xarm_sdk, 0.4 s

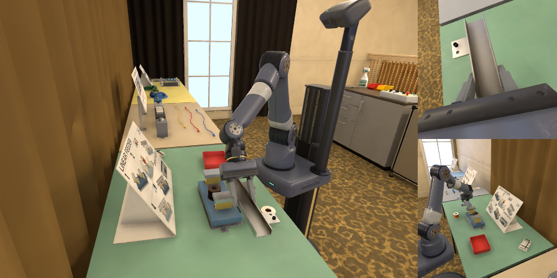R 514 309 140, 18 64 -75, 97 -26 0, 45. Base. Camera 900 779 586, -45 -81 -38, -88 48 2
arm.set_servo_cartesian([514.1, 308.6, 139.8, 179.7, -41.8, 75.0])
arm.set_gripper_position(347)
base.move(0.0, 0.0, 0.0)

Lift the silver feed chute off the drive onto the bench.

arm.set_servo_cartesian([516.3, 398.9, 141.4, 179.7, -42.1, 75.1])
arm.set_gripper_position(270)
base.move(0.1, -0.1, 0.0)
